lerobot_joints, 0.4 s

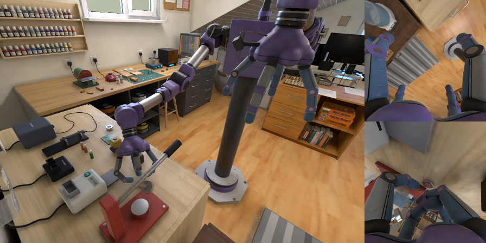R joints 44 22 41 -154 81 1, 806 -404 30, 46 41 -79, -67 74 -1, 46, tips 0 -33 163, -16 0 145, 0 33 163, 25 0 112. L joints 95 -22 15 126 142 -145, 737 -31 419, 0 0 -100, -37 -93 0, 195, tips 0 110 179, 110 0 179, 0 -110 179, -110 0 179. Camera 1202 -144 604, -82 -20 -53, -27 96 6
{"right_j1.pos": 44.2, "right_j2.pos": 21.5, "right_j3.pos": 40.9, "right_j4.pos": -154.0, "right_j5.pos": 81.1, "right_j6.pos": 1.2, "right_grip.pos": 23, "right_thumb_x.pos": 0.0, "right_thumb_y.pos": -32.5, "right_thumb_z.pos": 163.1, "right_index_x.pos": -16.3, "right_index_y.pos": 0.0, "right_index_z.pos": 144.5, "right_middle_x.pos": 0.0, "right_middle_y.pos": 32.6, "right_middle_z.pos": 162.8, "right_ring_x.pos": 25.5, "right_ring_y.pos": 0.0, "right_ring_z.pos": 111.5, "left_j1.pos": 95.1, "left_j2.pos": -22.2, "left_j3.pos": 15.4, "left_j4.pos": 126.3, "left_j5.pos": 142.3, "left_j6.pos": -144.5, "left_grip.pos": 100, "left_thumb_x.pos": 0.0, "left_thumb_y.pos": 109.8, "left_thumb_z.pos": 178.8, "left_index_x.pos": 109.9, "left_index_y.pos": 0.0, "left_index_z.pos": 178.8, "left_middle_x.pos": 0.0, "left_middle_y.pos": -109.9, "left_middle_z.pos": 178.8, "left_ring_x.pos": -109.9, "left_ring_y.pos": 0.0, "left_ring_z.pos": 178.8}

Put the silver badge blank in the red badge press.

{"right_j1.pos": 46.2, "right_j2.pos": 20.2, "right_j3.pos": 36.4, "right_j4.pos": -154.0, "right_j5.pos": 78.1, "right_j6.pos": 0.7, "right_grip.pos": 23, "right_thumb_x.pos": 0.0, "right_thumb_y.pos": -32.6, "right_thumb_z.pos": 163.1, "right_index_x.pos": -22.4, "right_index_y.pos": 0.0, "right_index_z.pos": 137.4, "right_middle_x.pos": 0.0, "right_middle_y.pos": 32.9, "right_middle_z.pos": 163.0, "right_ring_x.pos": 25.9, "right_ring_y.pos": 0.0, "right_ring_z.pos": 113.7, "left_j1.pos": 95.0, "left_j2.pos": -22.2, "left_j3.pos": 15.5, "left_j4.pos": 126.3, "left_j5.pos": 142.4, "left_j6.pos": -144.6, "left_grip.pos": 100, "left_thumb_x.pos": 0.0, "left_thumb_y.pos": 109.8, "left_thumb_z.pos": 178.8, "left_index_x.pos": 109.9, "left_index_y.pos": 0.0, "left_index_z.pos": 178.8, "left_middle_x.pos": 0.0, "left_middle_y.pos": -109.9, "left_middle_z.pos": 178.8, "left_ring_x.pos": -109.9, "left_ring_y.pos": 0.0, "left_ring_z.pos": 178.8}
